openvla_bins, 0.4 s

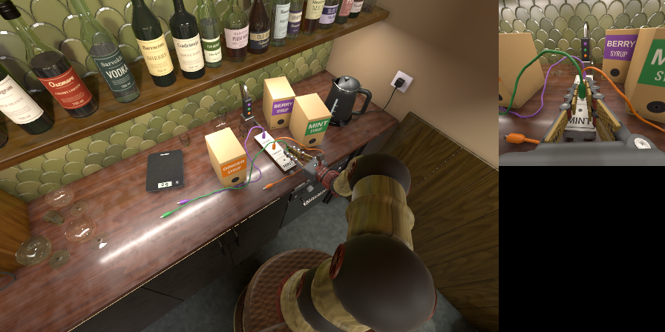R 180 -64 1031, -61 -52 60, 78 -52 34, 14. Base. Camera 921, 0 -56 -83

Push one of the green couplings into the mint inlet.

129 128 128 128 128 128 0 128 128 128
